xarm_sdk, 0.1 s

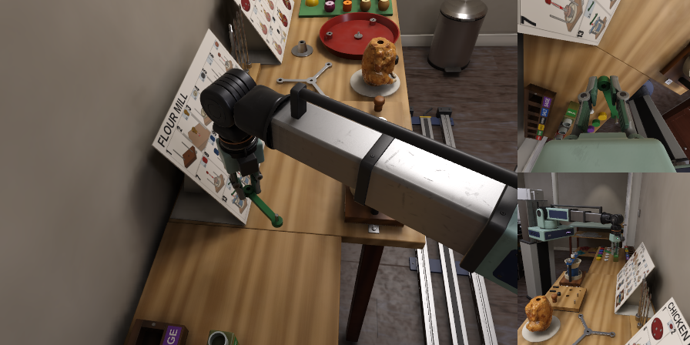R 752 27 170, 0 1 -100, -47 -88 -1, 20. Camera 377 333 779, 48 -44 -76, -76 -64 -11
arm.set_servo_cartesian([751.7, 26.6, 170.4, -179.5, 0.3, -27.8])
arm.set_gripper_position(181)

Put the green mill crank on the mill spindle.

arm.set_servo_cartesian([736.0, 1.0, 186.5, -180.0, 0.4, -15.8])
arm.set_gripper_position(96)
